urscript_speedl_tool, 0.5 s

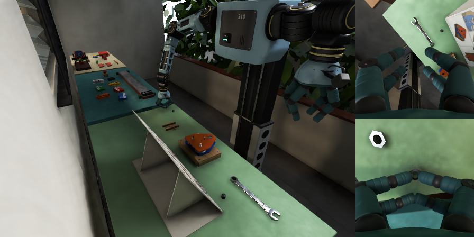R -108 610 1204, 0 100 0, -94 0 -33, 7, tips 19 -11 109, 19 12 110, -19 6 107, -19 -6 107. L 321 237 424, 0 100 0, -99 0 15, 30, tips 19 23 131, 19 -23 131, -19 -23 131, -19 23 131. Base. Camera 620, -1 50 86, 100 2 0

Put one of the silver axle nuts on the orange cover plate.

speedl(in_tool([0.146, -0.005, -0.109, 0.00, 0.00, -0.45]), a=5) # right
rq_move(255) # right
set_thumb([0.000, 0.000, 0.000]) # right
set_index([0.000, 0.000, 0.000]) # right
set_middle([0.000, 0.000, 0.000]) # right
set_ring([0.000, 0.000, 0.000]) # right
speedl(in_tool([-0.001, -0.001, 0.000, 0.00, 0.00, 0.00]), a=5) # left
rq_move(187) # left
set_thumb([0.000, 0.000, 0.000]) # left
set_index([0.000, 0.000, 0.000]) # left
set_middle([0.000, 0.000, 0.000]) # left
set_ring([0.000, 0.000, 0.000]) # left
set_base([0.000, 0.000, 0.000])
